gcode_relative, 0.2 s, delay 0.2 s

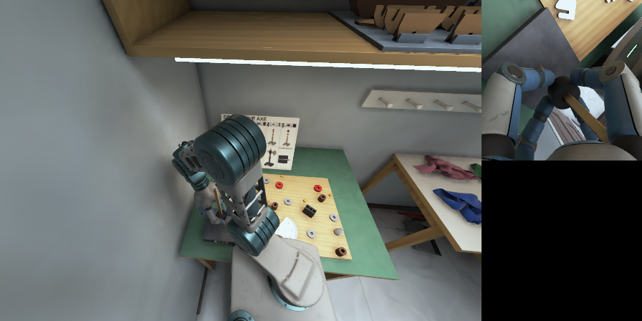R 265 242 139, -31 -36 -88, -94 -2 34, 36, tips 0 -26 157, 28 0 157, 0 29 158, -27 0 157. Base. Camera 16 163 771, 64 0 -77, 0 -100 0

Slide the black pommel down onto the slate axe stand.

G91 G1 X0.1 Y0.0 Z-25.7 A0.0 B0.0 C0.0 S20.6
